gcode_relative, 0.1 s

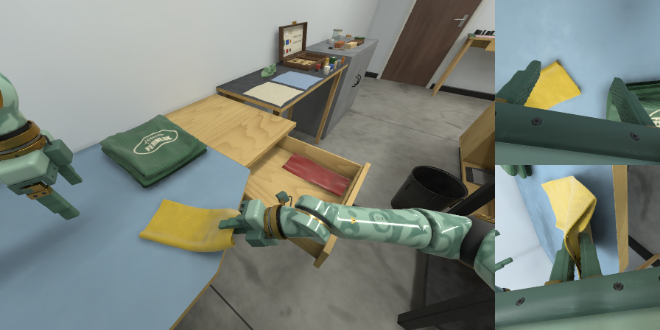R 409 36 882, 25 82 -52, -15 -50 -85, 10. L 433 342 1000, 0 -1 -100, 88 47 0, 90. Base. Head -3 43. Camera 183 -4 1298, 73 -4 -68, -5 -100 0

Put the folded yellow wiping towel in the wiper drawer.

T1 G91 G1 X1.9 Y3.8 Z9.3 A-2.5 B0.8 C0.0 S0.0
